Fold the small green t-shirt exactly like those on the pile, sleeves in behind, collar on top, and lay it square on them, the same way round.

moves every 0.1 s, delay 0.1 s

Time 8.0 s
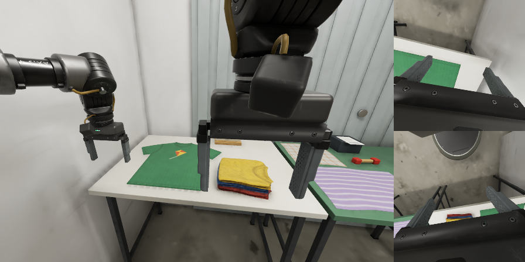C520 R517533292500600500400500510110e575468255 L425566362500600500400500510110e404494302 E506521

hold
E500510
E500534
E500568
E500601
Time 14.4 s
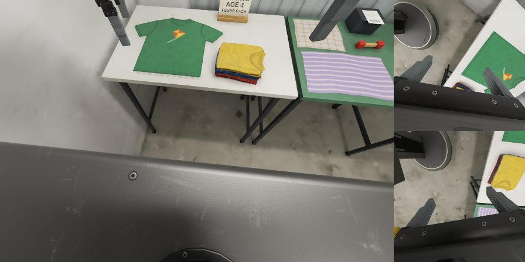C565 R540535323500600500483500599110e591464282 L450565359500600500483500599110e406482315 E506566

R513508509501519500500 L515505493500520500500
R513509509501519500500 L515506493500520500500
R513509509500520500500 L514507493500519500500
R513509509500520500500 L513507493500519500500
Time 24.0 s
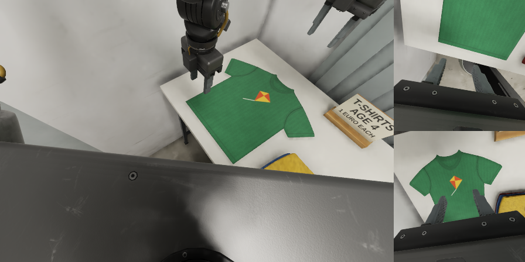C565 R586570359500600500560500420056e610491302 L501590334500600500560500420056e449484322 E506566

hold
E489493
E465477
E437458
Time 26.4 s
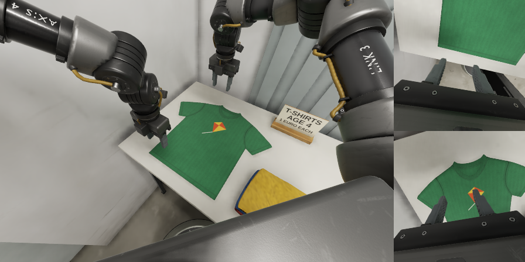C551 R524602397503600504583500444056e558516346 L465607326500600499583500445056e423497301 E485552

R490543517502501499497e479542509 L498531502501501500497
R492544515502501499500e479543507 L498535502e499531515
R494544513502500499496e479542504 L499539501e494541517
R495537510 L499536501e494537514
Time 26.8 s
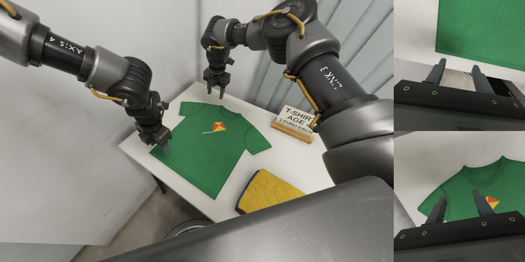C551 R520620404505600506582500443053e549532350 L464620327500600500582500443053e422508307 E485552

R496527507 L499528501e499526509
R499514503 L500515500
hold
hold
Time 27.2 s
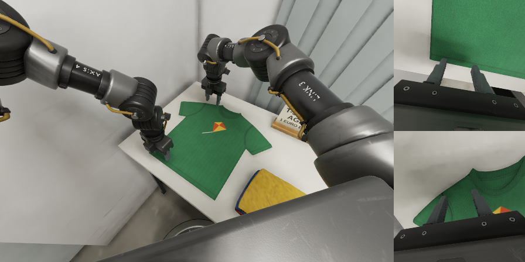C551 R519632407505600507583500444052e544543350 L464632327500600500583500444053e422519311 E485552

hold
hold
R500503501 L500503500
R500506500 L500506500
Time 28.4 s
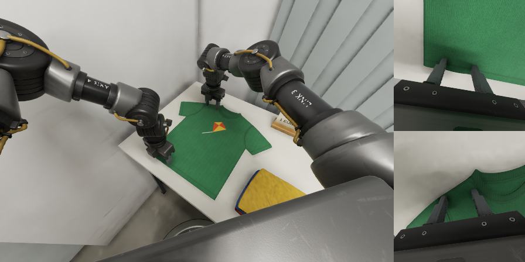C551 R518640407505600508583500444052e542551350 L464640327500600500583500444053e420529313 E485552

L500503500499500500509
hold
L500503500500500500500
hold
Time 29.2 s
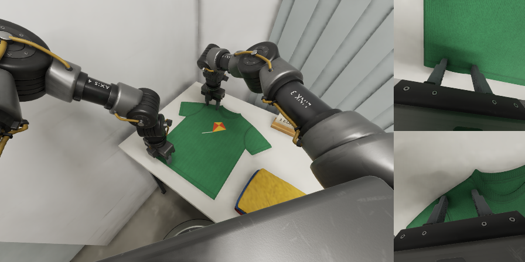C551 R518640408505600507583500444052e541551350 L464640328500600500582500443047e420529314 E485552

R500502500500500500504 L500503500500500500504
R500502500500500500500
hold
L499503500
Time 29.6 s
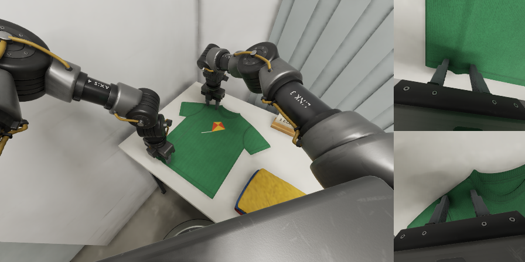C551 R518640407505600507582500443046e541551350 L464640328500600500582500443046e420529314 E485552

hold
R500503501500500500490 L499503500499500500492
R500502501500500500490
R500502500500500500490
R500503500500500500494 L499503500500500500490
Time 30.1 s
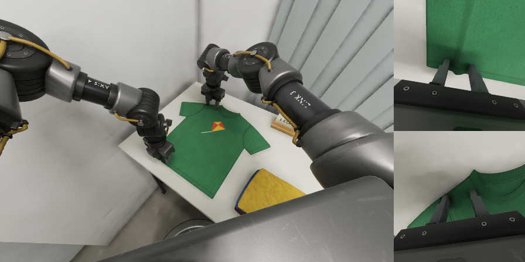C551 R518640408505600507582500443038e541552350 L464640328500600500582500443038e420529314 E485552

R500502500500500500504
L500503500500500500509
hold
hold
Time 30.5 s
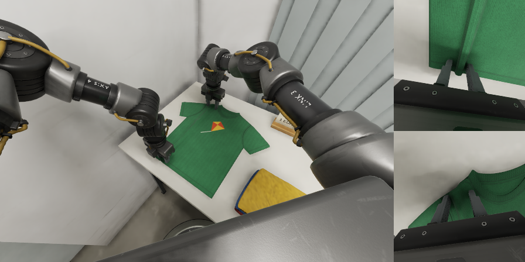C551 R518640407505600508582500443040e541551350 L464640328500600500582500443031e420529314 E485552

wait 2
R500503500500500500490 L499503500500500500492
R500503500500500500490
R500502500500500500490
R500502500499500500497 L499503500500500500504
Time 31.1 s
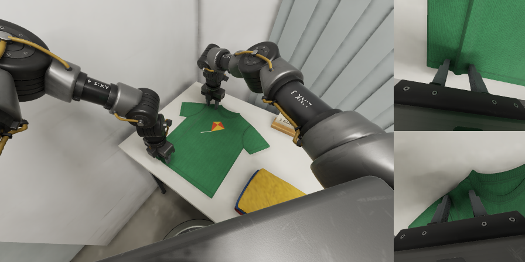C551 R518640408505600508582500443037e542551350 L464640328500600500582500443039e420529314 E485552

R500503501500500500504
R500503501500500500500
hold
hold
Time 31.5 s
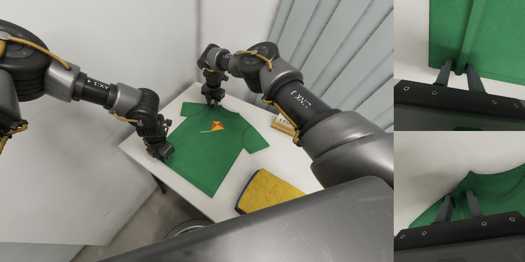C551 R518640408505600508582500443035e541551350 L464640328501600501582500443033e420529314 E485552

L500503500499500500503
R500502500500500500490 L500503500499500500494
R500502500500500500490 L500503500500500500490
R500503500500500500490 L499503500500500500490
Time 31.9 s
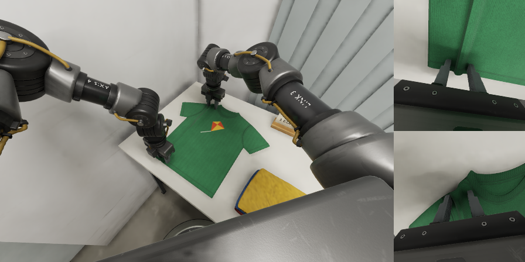C551 R518640408505600507582500443035e541551350 L464640328501600500582500443035e420529314 E485552

L499503500500500500503
R500502500500500500504
hold
hold
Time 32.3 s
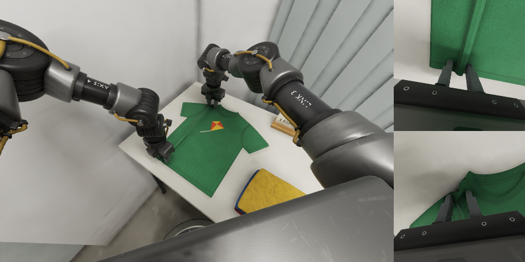C551 R518640407505600508582500443029e542551350 L464640328501600500582500443028e420529314 E485552

hold
R500503501500500500490 L500503500500500500490
R500503501500500500490 L500503500500500500490
R500502500500500500490 L500503500499500500490
R500503500500500500504 L499503500499500500504
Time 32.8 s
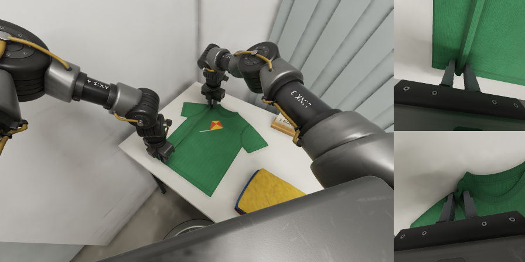C551 R518640408505600508582501443019e542551350 L464640328501600500582500443019e420529314 E485552

R500503500500500500497 L499503500500500501497
hold
hold
R500502501499500500492
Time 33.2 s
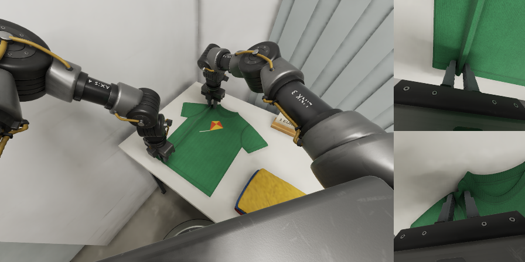C551 R518640407505600508582501443017e542551350 L464640328500600500582500443017e420529314 E485552

hold
R500503501500500500503
hold
R500502500500500500495 L500504500500500500493
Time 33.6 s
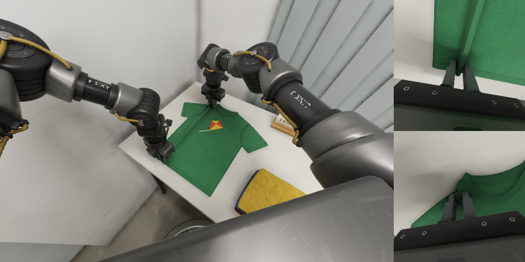C551 R518640408505600507582500443017e541552350 L464640328500600500582500443017e420529314 E485552

R500502500500500500491
L499503500499500500493
R500503501500500500503
hold
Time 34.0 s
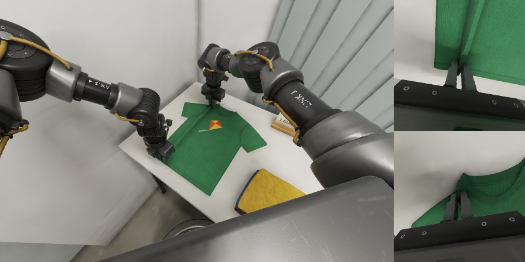C551 R518640407504600507582501443008e542551350 L464640328500600500582500443010e420529314 E485552

hold
L500504500500500500500
R500502500500500500495 L500503500500500500497
hold
L499504500500500500497
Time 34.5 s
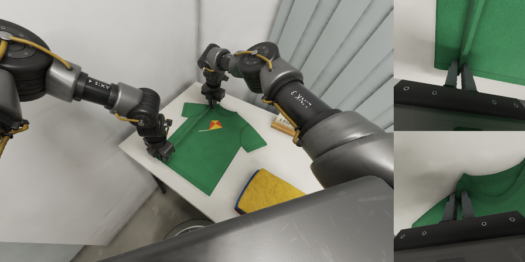C551 R518640408504600508582501443011e542551350 L464640328500600500582500443010e420529314 E485552

hold
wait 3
R500503500500500499490
hold
hold
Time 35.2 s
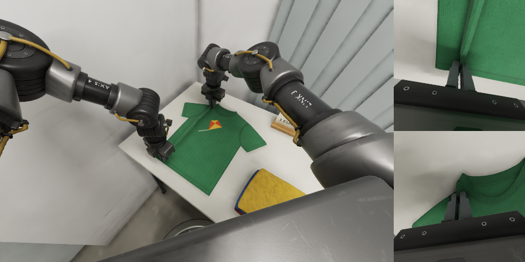C551 R518640408505600508582501443005e541551350 L464640328500600500582500443006e420529314 E485552

L499503499499500500490
hold
hold
hold
hold
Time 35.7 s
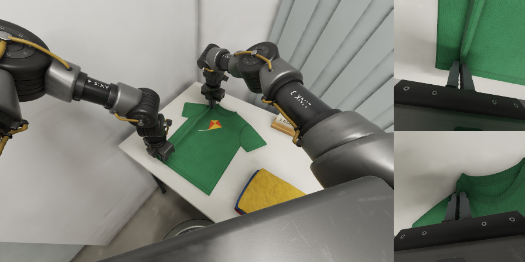C551 R518640408505600508582500443005e541551350 L464640328500600500582500443004e420529314 E485552

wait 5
R500501500 L500502500
R500497500e500495500 L500498500e500497500
R500492500e500490500 L500492500e500491500
R500484500e500484500 L500485499e500484500
R501478500e501479500 L500479499e500479500
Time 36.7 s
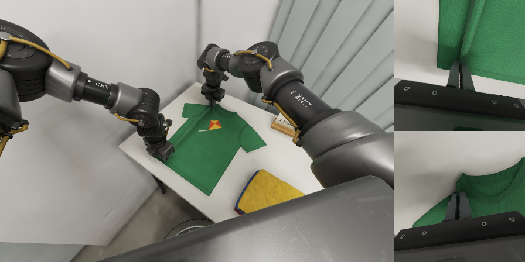C551 R518640407505600507582500443004e541551349 L464640327500600500582500443004e420529313 E485552

R501473500e501474500 L500473499e499475499
R500474500e501475500 L500474500e499475499
R500478500e500479500 L499478500e499478500
R500479500e500479500 L500480499e500479500
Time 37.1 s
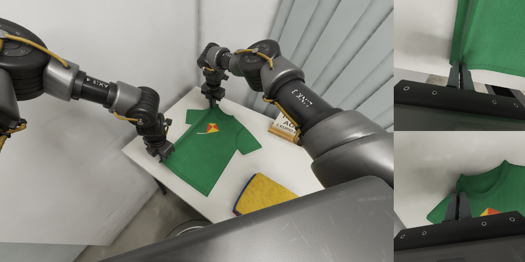C551 R518639407505600508582500443004e542550350 L464639328500600500582500443004e420528313 E485552

R500479500e500479500 L500480500e500480500
R500478500e500479500 L500479500e500479500
R500480499e500480500 L500480499e500480500
R500479500e500479500 L500479499e500479500
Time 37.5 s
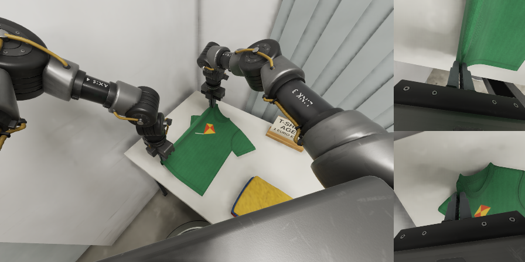C551 R518639407505600507582500443004e542550350 L464639327500600500582500443004e420528313 E485552

R500480500e500480500 L500480499e500479500
R500480500e500480500 L500480500e500480500
R500480500e500480500 L500480500e500480500
R500479500e500480500 L500480500e499480500
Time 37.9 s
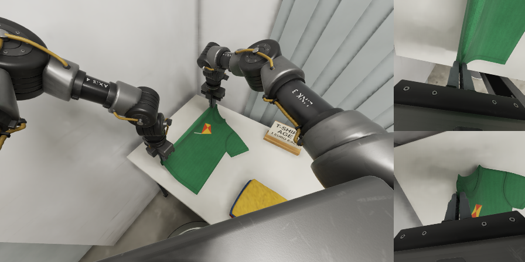C551 R518639407505600507582500443004e542550350 L464639327500600500582500443004e420528313 E485552

R500479500e500480500 L500480500e500480500
R500481500e500481500 L500481500e500481500
R500483500e499483500 L500482500e500482500
R500482499e500482500 L500482499e499482500
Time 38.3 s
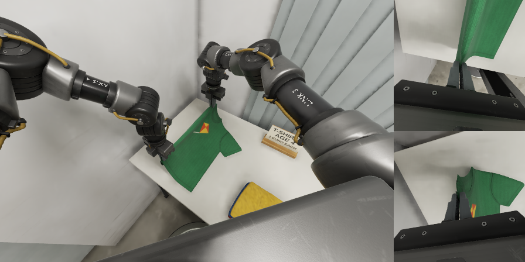C551 R518639407505600508582500443004e542550350 L464639327500600500582500443004e420528313 E485552

R500480500e500480500 L500480500e499480500
R500479500e500479500 L500479500e500479500
R500480500e499480500 L500480500e500479500
R500484500e499483500 L500484499e501483501
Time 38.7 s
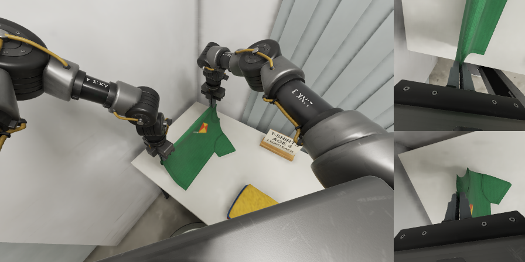C551 R518639407505600507582500443004e542550349 L464639327500600500582500443004e420528313 E485552

R500490500e499488500 L500490499e500489501
R500495500e499495500 Le500495501
Re499500500
hold
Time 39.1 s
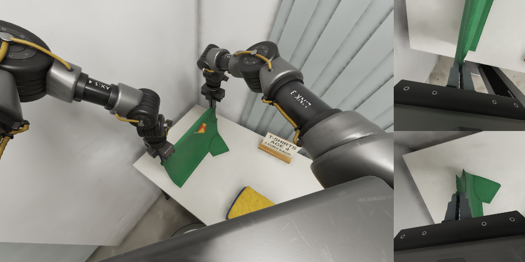C551 R518641407505600508582500443004e541551350 L464641327500600500582500443004e420530314 E485552

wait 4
R500500500
hold
hold
hold
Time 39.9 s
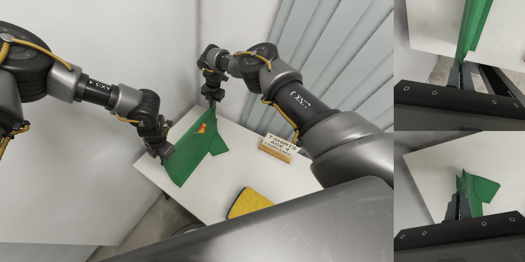C551 R518641407505600507582500443004e541552349 L464641327500600500582500443004e420530313 E485552

hold
R500493500501500502500 L499492500501500501500
R499485500502500504500 L498484500502500502500
R497475501503500506500 L497475500503500504500
R495469500504500507500 L497470500503500505500
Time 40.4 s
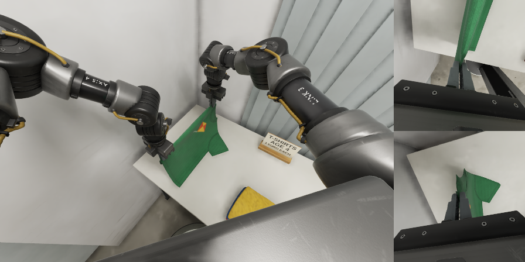C551 R518637407502600509582504443004e546549350 L463637327498600501582502443004e421527313 E485552

R494467500505500507500 L494467500504500506500
R492469500505500507500 L491469500504500506500
R490471501505500508500 L490472500503500506500
R488473502505500508500 L488473501503500506500
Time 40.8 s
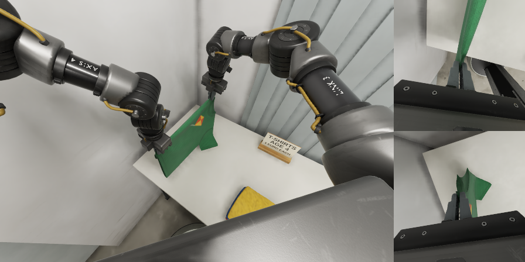C551 R515625408492598516581516444004e557540351 L460624328490599507582512444004e422516310 E485552

R488475502505499508500 L487475502504500506500e505475490
R487477501505499508500e515487498 L487477501504500506500e504476490
R487478501505500508500 L487478501504500506500e504479490
R486480501505500508500 L486480500504500506500e503482491
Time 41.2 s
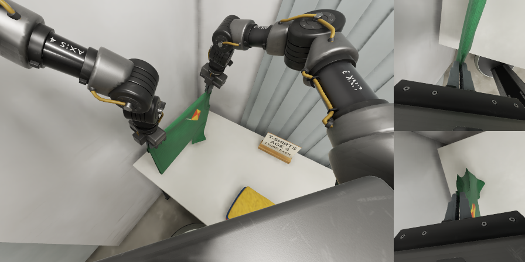C551 R510614408481596523579529446004e565535351 L455614328482598512580522445004e424506306 E485552

R483482501506500509500 L482482501504500507500e503483491
R479483502507500510500 L479483502505500508500
R476484503507500511500 L476483503506499508500
R473484503507500511500 L473484503506499508500
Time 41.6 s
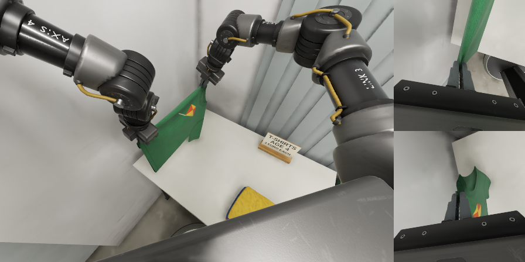C551 R502607409469590531575543449004e571533350 L448607329473594519578533446004e425499302 E485552

R470486503508500511500 L470485504505500509500
R468488503508500511500 L468488503505500509500
R469491503507500511500 L469492502505500508500
R470495502507500510500 L470496502505500508500
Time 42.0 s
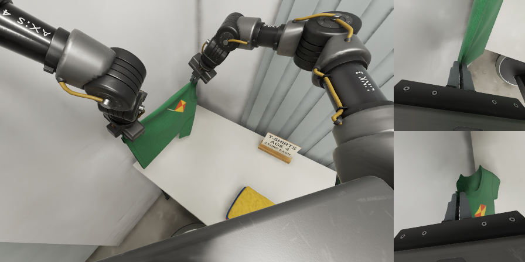C551 R490601410456581539567559454004e573535350 L435601330462589525574546450004e424495300 E485552

R472501501506500508500 L471501502505500507500
R473505501505500507500 L473505501504500506500e498503502
R478507501503500505500 L478507501503500505500
R484506501502500504500 L484506500503500504500
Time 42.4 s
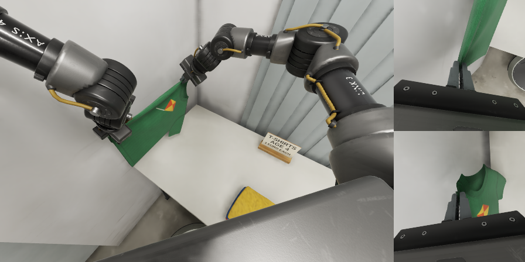C551 R479602410448573545560569459004e570540351 L424602330454583530569555453004e422495299 E485552

R492503500 L492504499
R497501499501500501500 L497501499
L500499500
hold
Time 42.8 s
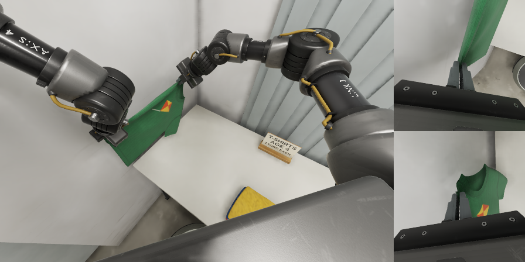C551 R476604410446571546558571460004e568543351 L421604330452582532567558454004e421497300 E485552

hold
hold
hold
hold
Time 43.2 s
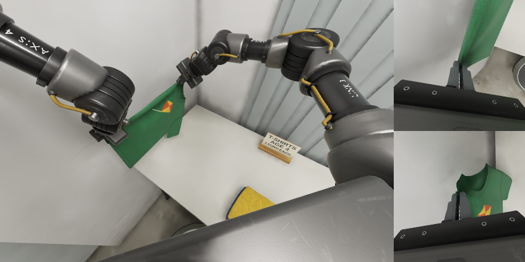C551 R476604410446571546558571460004e568543351 L421603330452582532567558454004e421497300 E485552

hold
hold
hold
R503504499 L502504498
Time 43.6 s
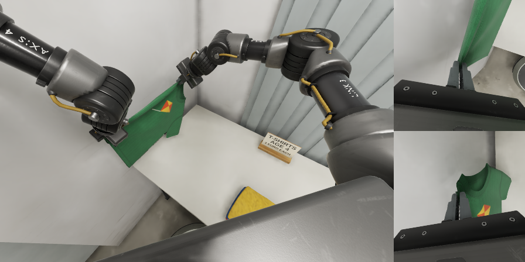C551 R476604410446571546558571460004e568543351 L421603331452582532567558454004e421497300 E485552

R506509497 L505509496
R509515494 L509514494
R512518492 L513518492
R513519491e514508499 L514520491
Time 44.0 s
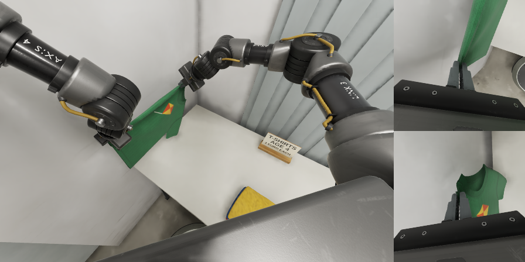C551 R478608409446571546558571460004e571545351 L423608329452582532568558454004e424499302 E485552

R513520491 L514520491499500499500
R513519491499500499500 L513519490499500498500
R513520490 L513520490499500498500
R513520490499500499500 L513520490498500498500
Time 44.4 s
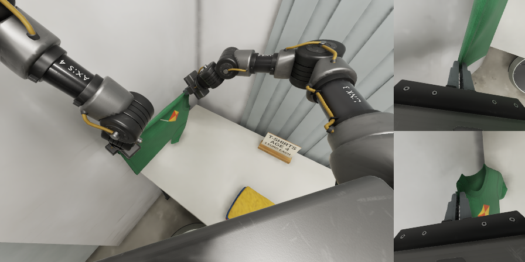C551 R484616405446571545559570459004e576549350 L429616325453583531568556453004e429506307 E485552

R515520490499500499500 L514520490498500498500
R514518491499500499500 L514519491498500497500e504520508
R515519491499500498500 L515519490499500497500e500524509
R514519490 L513518490499500497500e501523508
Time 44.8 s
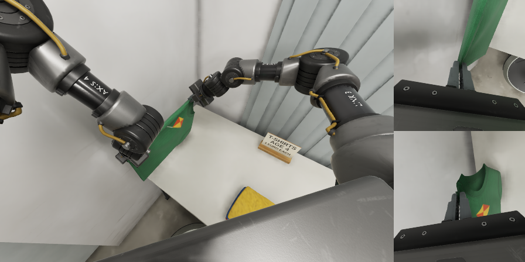C551 R490624401448573544560568458004e581553349 L435624321456585529570552452004e433514310 E485552

R514519489499500498500 L513519490498500498500
R514518490 L514518490498500498500
R515518490499500499500 L516519489498500497500
R516518490 L516518489498500497500
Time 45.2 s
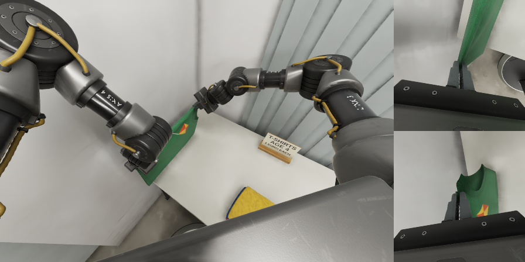C551 R496632397449575543561566457004e586557348 L441632318459587527572549451004e436523313 E485552

R515517489499500499500 L516518489498500497500
R515517489 L515517489498500497500
R515518489500500498500 L515517489498500497500
R515517489e509505496 L515517489498500497500
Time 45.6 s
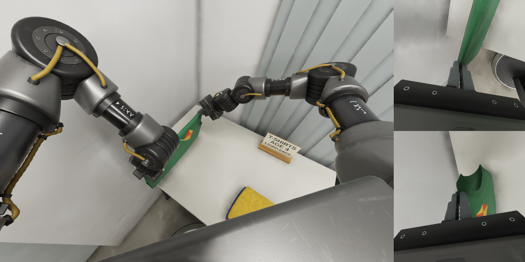C551 R502639393451576543562565456004e591561346 L447639313463590524574544450004e439530315 E485552

R516517489499500499500 L516517489498500496500
R517516490499500499500 L516517489498500496500e504520502
R517517489499500499500 L517517489498500497500e500525503
R516517489499500499500 L516517489498500497500e501525502
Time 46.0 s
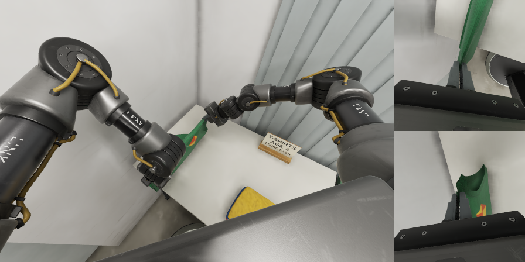C551 R509646389452577542564563456004e595563344 L454646309467592522576539448004e442537316 E485552

R515516489499500499500 L516516489498500497500e503519501
R513513491 L513512491498501497500
R510509493500500499500 L510509493
R505505496 L505504496
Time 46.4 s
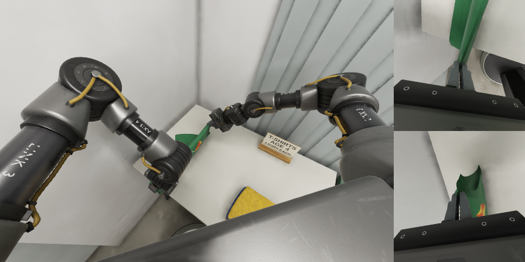C551 R514652385453578541564562455004e600566341 L460652305471594520577535447004e443545316 E485552

hold
hold
R500499500
hold
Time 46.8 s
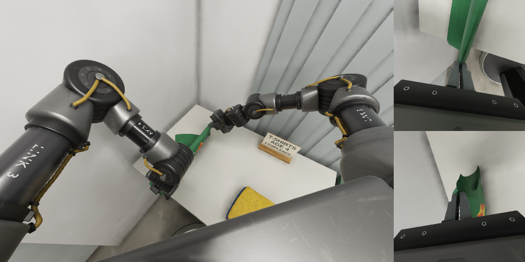C551 R515653384454579541565562455004e600566341 L461653305471594519577535447004e445547316 E485552

hold
hold
hold
hold
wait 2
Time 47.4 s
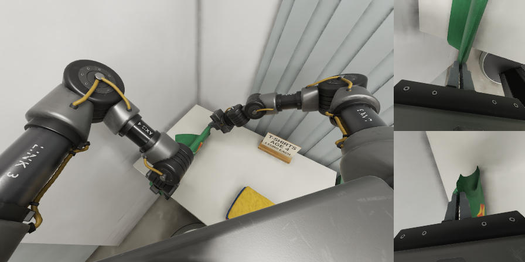C551 R515653384454579541565562455004e601566341 L461653305471594519577535447004e445547316 E485552

hold
R503503498 L503503497499500499500
R506506495 L506506495499500498500
R511510492499500499500 L510510493498500497500
R513511491 L514512491498500497500
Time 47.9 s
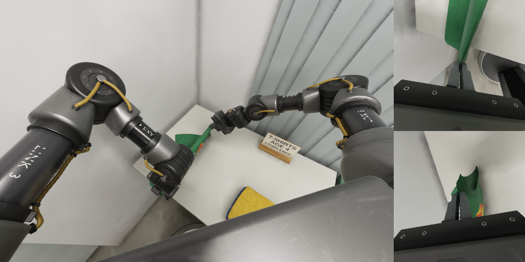C551 R517655383454579541565561455004e602567340 L462654303473594518578533446004e445548316 E485552

R514514490499500499500 L515514490498500496500
R515515490499500499500 L515514490498500496500e499520499
R515514490 L514514490498500496500e494524499
R514514490499500499500 L514514490497500496500e497524497
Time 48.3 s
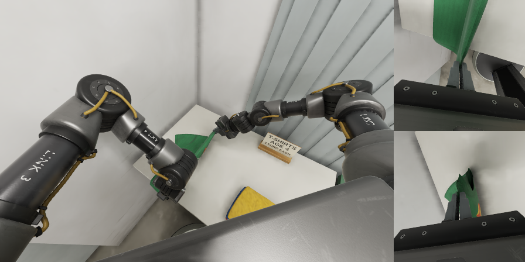C551 R523660380455580540566560454004e605569338 L468660300478596515579527446004e445554316 E485552

R514515490499500498500 L514515490497500496500e498519498
R514515491 L514515490497500496500
R514516490499500498500 L514515490497500496500
R514516491 L514515491497500496500e495522496
